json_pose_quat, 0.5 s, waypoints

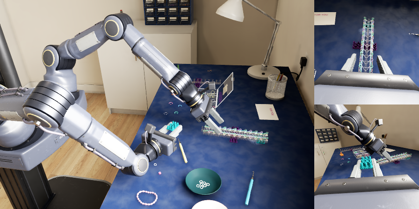R 603 -15 93, 39 92 0, 92 -39 0, 27. L 754 89 44, 67 -6 -74, -9 -100 0, 59. Camera 762 -805 662, -23 83 -50, 97 23 -6
{"right": {"position": [0.603, -0.015, 0.093], "rotation": [0.390, -0.590, -0.390, -0.589], "gripper": 0.027}, "left": {"position": [0.754, 0.089, 0.044], "rotation": [0.017, 0.932, -0.043, 0.360], "gripper": 0.059}}

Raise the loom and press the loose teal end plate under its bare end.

{"right": {"position": [0.604, -0.015, 0.093], "rotation": [0.390, -0.590, -0.390, -0.590], "gripper": 0.000}, "left": {"position": [0.754, 0.088, 0.018], "rotation": [0.015, 0.932, -0.039, 0.360], "gripper": 0.019}}
